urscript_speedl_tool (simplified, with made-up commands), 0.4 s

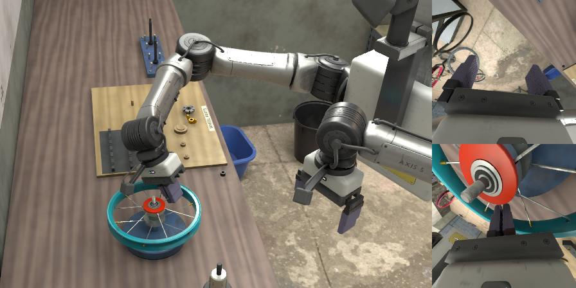R -60 894 997, 42 89 -16, -77 45 46, 2. L 230 690 748, 0 100 0, -64 0 77, 94. Base. Camera 1830, 3 60 80, 100 -5 0

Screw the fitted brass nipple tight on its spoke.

right: speedl(in_tool([0.000, 0.000, -0.001, -0.24, 0.01, 0.08]), a=5)
right: rq_move(230)
left: speedl(in_tool([0.000, 0.000, 0.000, 0.00, 0.00, 0.00]), a=5)
left: rq_move(0)
set_base([0.000, 0.000, 0.000])
